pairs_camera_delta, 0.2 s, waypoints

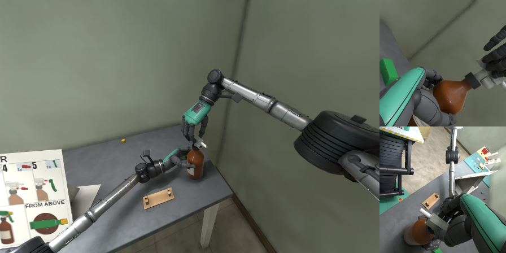R 26 44 503, 1 82 57, -80 35 -49, 17, tips 15 29 124, 21 62 126, 4 61 125, -12 61 122, -28 62 109. L 20 140 576, 98 11 -17, -20 56 -80, 67, tips 15 -4 124, 21 -86 125, 4 -87 125, -12 -86 122, -28 -83 109. Base. Camera 1413, 0 -82 -58

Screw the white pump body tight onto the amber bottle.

R: position x=+0 y=+0 z=+0 grip=-16 thumb thumb_x=+1 thumb_y=+7 thumb_z=-2 index index_x=+0 index_y=-6 index_z=-2 middle middle_x=+0 middle_y=-1 middle_z=-1 ring ring_x=+0 ring_y=-6 ring_z=+0 little little_x=+1 little_y=-5 little_z=+0 | L: position x=+0 y=+0 z=+0 rotation rx=-0.1 ry=+0.0 rz=+0.1 grip=-15 thumb thumb_x=+1 thumb_y=-41 thumb_z=-7 index index_x=+0 index_y=+24 index_z=-2 middle middle_x=+0 middle_y=+12 middle_z=-2 ring ring_x=+0 ring_y=+6 ring_z=+0 little little_x=+0 little_y=+2 little_z=+0 | base forward=+0 left=+0 turn_left=+0.0
